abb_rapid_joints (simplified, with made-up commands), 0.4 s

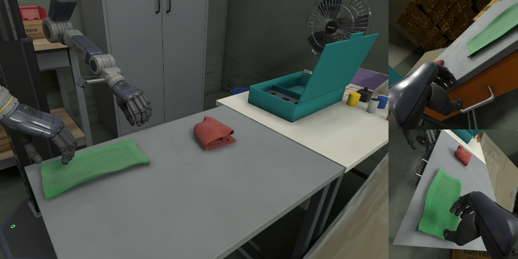R joints 2 22 -8 82 35 -85 -59, 490 -77 888, 0 0 -100, 38 92 -1, 40, tips 15 19 124, 21 74 125, 4 75 125, -12 75 122, -28 77 109. L joints 7 -33 -2 106 4 -12 -11, 377 214 831, 39 9 -92, -92 2 -39, 37, tips 15 -21 124, 21 -73 125, 4 -72 125, -12 -73 122, -28 -75 110. Torso joints 669. Base. Camera 1084 -205 1262, -62 61 -49, 68 73 3
T_ROB_R: MoveAbsJ [2.4,22.3,-8.0,81.7,35.0,-85.3,-59.2], v10, fine, tool0;
T_ROB_R: g_MoveTo 40.4;
T_ROB_R: Set_thumb [15.3,19.3,124.1];
T_ROB_R: Set_index [21.0,74.5,125.0];
T_ROB_R: Set_middle [4.0,74.9,125.0];
T_ROB_R: Set_ring [-12.3,74.6,121.9];
T_ROB_R: Set_little [-27.7,76.9,108.8];
T_ROB_L: MoveAbsJ [7.5,-33.3,-2.4,105.6,3.8,-12.2,-11.3], v10, fine, tool0;
T_ROB_L: g_MoveTo 36.5;
T_ROB_L: Set_thumb [15.2,-20.8,124.1];
T_ROB_L: Set_index [20.8,-72.7,125.3];
T_ROB_L: Set_middle [4.2,-72.0,125.0];
T_ROB_L: Set_ring [-12.3,-72.7,121.7];
T_ROB_L: Set_little [-27.6,-74.7,109.6];
Set_torso [669.3];
Set_base [0.0,0.0,0.0];

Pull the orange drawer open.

T_ROB_R: MoveAbsJ [3.4,26.9,-9.2,74.7,40.0,-90.4,-71.7], v80, fine, tool0;
T_ROB_R: Set_thumb [15.2,19.6,123.8];
T_ROB_R: Set_index [21.1,75.0,125.1];
T_ROB_R: Set_middle [3.8,75.2,125.1];
T_ROB_R: Set_ring [-12.3,74.4,121.8];
T_ROB_R: Set_little [-27.6,76.9,108.8];
T_ROB_L: MoveAbsJ [6.3,-31.5,-1.7,98.6,4.4,-7.0,-11.3], v100, fine, tool0;
T_ROB_L: g_MoveTo 36.4;
T_ROB_L: Set_thumb [15.1,-20.5,124.0];
T_ROB_L: Set_index [20.8,-73.0,125.3];
T_ROB_L: Set_middle [4.2,-72.5,125.1];
T_ROB_L: Set_ring [-12.1,-73.2,121.3];
T_ROB_L: Set_little [-27.9,-74.0,109.4];
Set_base [0.1,0.2,0.0];
